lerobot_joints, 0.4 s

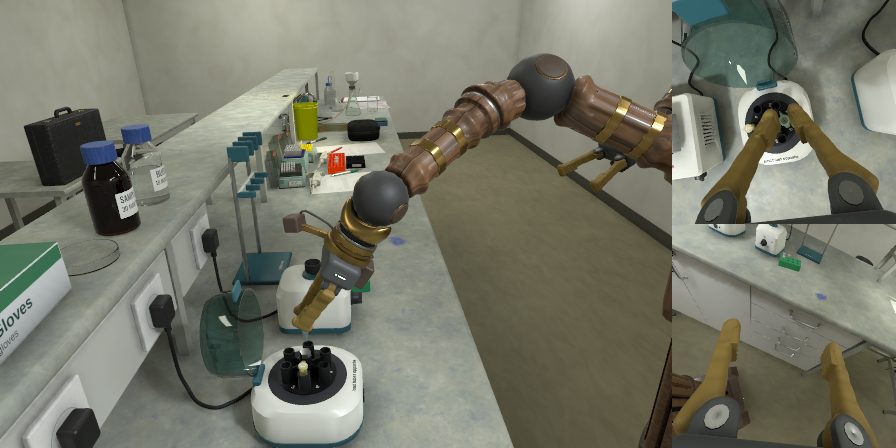R joints 133 47 43 146 11 24 96, 375 -50 189, 46 74 -49, 85 -52 2, 100. L joints 120 15 -64 82 -98 41 -52, 457 696 149, 37 38 -84, 73 -69 1, 12. Torso joints 430. Camera 2 1026 533, 69 -61 -40, -68 -74 -5
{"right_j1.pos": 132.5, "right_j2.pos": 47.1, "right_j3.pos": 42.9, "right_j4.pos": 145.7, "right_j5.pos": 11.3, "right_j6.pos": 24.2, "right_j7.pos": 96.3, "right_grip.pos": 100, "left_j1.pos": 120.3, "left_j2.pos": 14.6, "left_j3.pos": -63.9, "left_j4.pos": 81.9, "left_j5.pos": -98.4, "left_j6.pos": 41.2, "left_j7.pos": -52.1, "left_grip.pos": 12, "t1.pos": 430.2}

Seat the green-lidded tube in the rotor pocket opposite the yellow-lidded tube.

{"right_j1.pos": 132.5, "right_j2.pos": 47.0, "right_j3.pos": 42.9, "right_j4.pos": 145.7, "right_j5.pos": 11.3, "right_j6.pos": 24.1, "right_j7.pos": 96.3, "right_grip.pos": 100, "left_j1.pos": 119.8, "left_j2.pos": 14.6, "left_j3.pos": -63.6, "left_j4.pos": 82.0, "left_j5.pos": -98.5, "left_j6.pos": 41.1, "left_j7.pos": -52.6, "left_grip.pos": 9, "t1.pos": 430.2}
